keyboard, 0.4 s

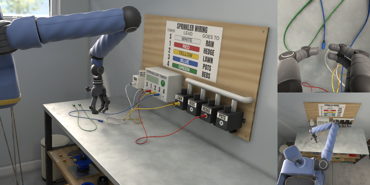R -198 647 1788, 8 100 -4, 47 0 88, 24, tips 0 -24 159, 15 23 160, -15 23 160. Base. Camera 1583, 2 27 96, 100 -6 0

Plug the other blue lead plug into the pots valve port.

> a3 f29 w2 e1
